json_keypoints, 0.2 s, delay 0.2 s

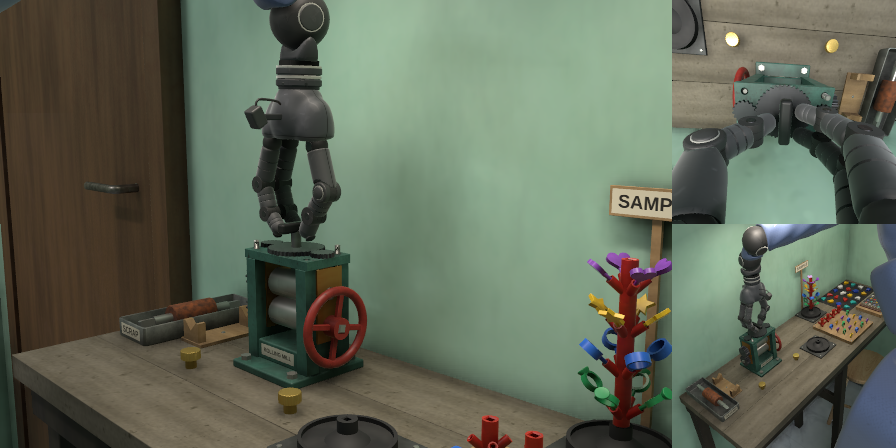R 702 2 1024, -1 4 -100, -18 98 4, 20, tips 0 -21 176, 15 22 178, -15 22 178. Camera 226 -844 1172, 53 83 -15, 84 -54 -1
{"arm": {"points": [702.6, -2.9, 1143.8, 705.5, -17.9, 1023.1, 698.1, 21.7, 1024.7], "thumb": [0.0, -21.1, 176.2], "index": [15.2, 21.8, 178.1], "middle": [-15.2, 21.7, 178.1]}}

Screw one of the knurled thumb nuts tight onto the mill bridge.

{"arm": {"points": [701.6, -3.1, 1144.9, 705.3, -22.0, 1024.0, 696.5, 25.5, 1025.9], "thumb": [0.0, -26.5, 176.3], "index": [15.2, 24.7, 178.2], "middle": [-15.2, 24.7, 178.3]}}
